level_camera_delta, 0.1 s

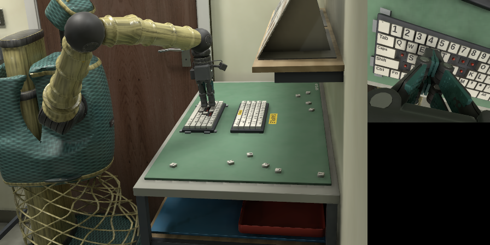R 51 546 1786, 7 100 -1, -22 1 -98, 0. Base. Camera 600, -2 33 94, 100 7 0

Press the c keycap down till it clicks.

R500504500500500500500 B500500500
